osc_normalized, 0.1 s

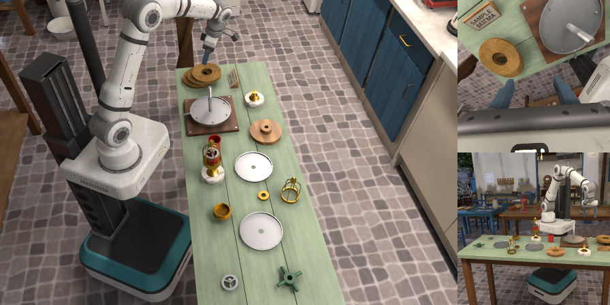R 193 511 236, -26 -4 -96, 16 -99 -1, 68. Base. Camera 786 -715 1239, -24 59 -77, 92 38 1

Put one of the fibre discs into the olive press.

[-0.041, 0.063, -0.128, -0.007, 0.038, 0.026, -0.24, 0.000, 0.000, 0.000]
